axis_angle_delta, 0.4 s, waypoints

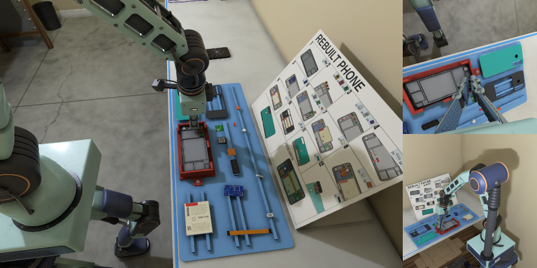R 381 214 50, 0 24 -97, 0 97 24, 7. Camera 369 -263 578, 4 63 -78, 99 -11 -3

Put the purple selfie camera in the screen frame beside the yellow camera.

position: 0.0 0.0 -0.4; rotation: -0.13 0.99 0.02 0.5; gripper: 0.5
